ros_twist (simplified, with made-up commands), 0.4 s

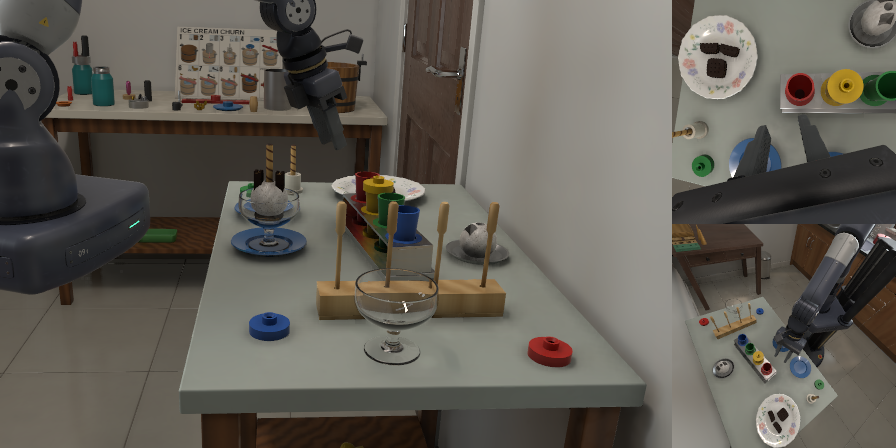R 400 342 157, 27 28 -92, 72 -69 0, 36. Camera 702 -731 395, -25 91 -33, 96 27 4

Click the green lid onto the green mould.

twist: {linear: {x: -0.206, y: 0.104, z: -0.057}, angular: {x: 0.01, y: -0.02, z: 0.44}}
gripper: {position: 0.036}
